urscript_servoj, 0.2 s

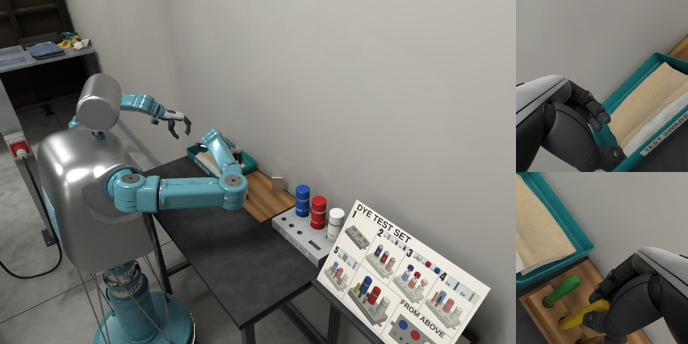R joints 87 31 -79 109 50 -80 62, 530 -69 129, 0 0 -100, 97 26 0, 10, tips 16 30 125, 21 56 126, 4 55 126. L joints 86 66 -68 138 54 -81 65, 460 230 191, 14 -1 -99, -99 9 -14, 33, tips 15 -23 124, 21 -71 125, 4 -71 125. Torso joints 289. Base. Camera -149 -1219 1038, 47 67 -57, 80 -60 -4
servoj([1.5123, 0.5394, -1.3739, 1.8954, 0.8715, -1.3990, 1.0795]) # right
rq_move(228) # right
set_thumb([0.016, 0.030, 0.125]) # right
set_index([0.021, 0.056, 0.126]) # right
set_middle([0.004, 0.055, 0.126]) # right
servoj([1.4930, 1.1547, -1.1888, 2.4047, 0.9364, -1.4191, 1.1359]) # left
rq_move(168) # left
set_thumb([0.015, -0.023, 0.124]) # left
set_index([0.021, -0.071, 0.125]) # left
set_middle([0.004, -0.071, 0.125]) # left
set_torso([0.289])
set_base([0.000, 0.000, 0.0000])

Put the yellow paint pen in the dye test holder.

servoj([1.5502, 0.5408, -1.3562, 1.8884, 0.9167, -1.4184, 1.0625]) # right
rq_move(255) # right
set_thumb([0.016, 0.041, 0.122]) # right
set_index([0.020, 0.050, 0.123]) # right
set_middle([0.005, 0.050, 0.124]) # right
servoj([1.4922, 1.1543, -1.1894, 2.4042, 0.9354, -1.4186, 1.1360]) # left
rq_move(167) # left
set_index([0.021, -0.070, 0.125]) # left
